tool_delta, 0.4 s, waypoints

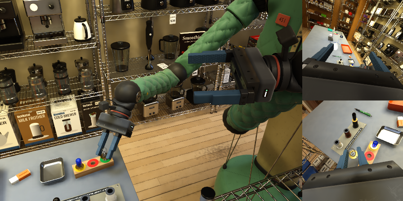R -146 570 575, -33 64 -69, -90 0 43, 27. L 85 215 417, -100 7 4, 3 -16 99, 110. Camera 661, 0 54 84, 100 0 0

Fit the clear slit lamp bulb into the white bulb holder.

R529461535535500471494 L500500500500500500500
